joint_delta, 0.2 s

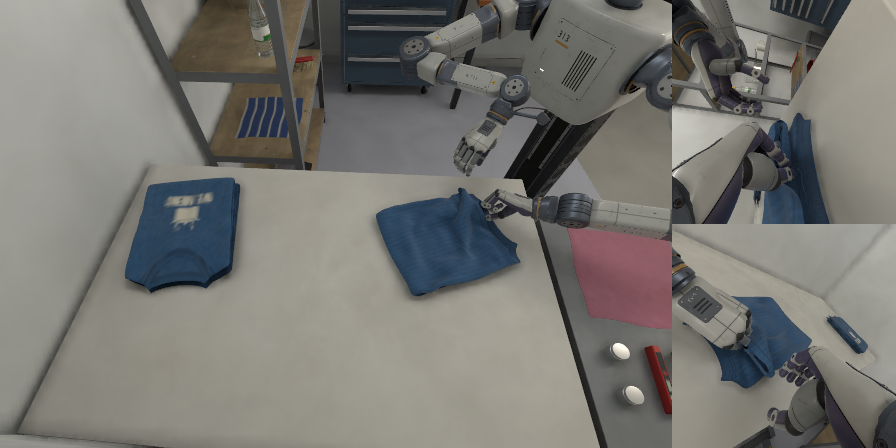R joints 69 20 -90 132 27 -99 94, 393 34 888, 8 9 -99, 97 20 10, 47, tips 15 16 124, 21 78 126, 4 78 125, -12 78 121, -28 80 109. L joints 29 70 -60 124 77 -15 -65, 450 159 828, 63 -21 -74, 5 97 -24, 0, tips 15 -38 126, 17 -52 126, 6 -45 63, -10 -43 56, -22 -42 51. Torso joints 651. Base. Camera 1064 439 1641, -24 -48 -84, -88 48 -2

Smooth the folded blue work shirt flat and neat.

R500500500500500500500499t500500501l501500500 L490507500506483509506501t502481494i503517494m500500500r500500500l500500500
